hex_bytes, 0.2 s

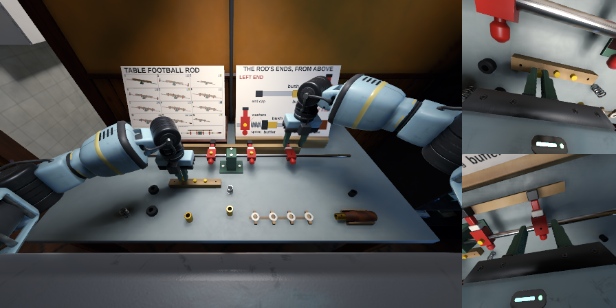R 241 405 445, 0 100 2, 100 0 0, 48. L -179 474 335, 1 100 0, 100 -1 0, 10. Base. Head 0 46. Camera 1430, 0 72 69, 100 0 0

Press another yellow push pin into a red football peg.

8008008008008008008FA84E7D36B67FF805772FFF800800800800800
